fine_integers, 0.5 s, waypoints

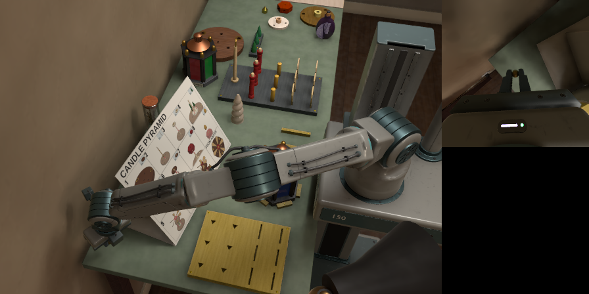R 337 -647 78, -14 -23 -96, -85 53 0, 13. Base. Camera 838 -208 1145, -63 -16 -76, -24 97 0
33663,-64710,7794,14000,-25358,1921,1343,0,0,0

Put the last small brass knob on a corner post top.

33082,-51525,14329,10159,-26977,1380,0,-17,0,3
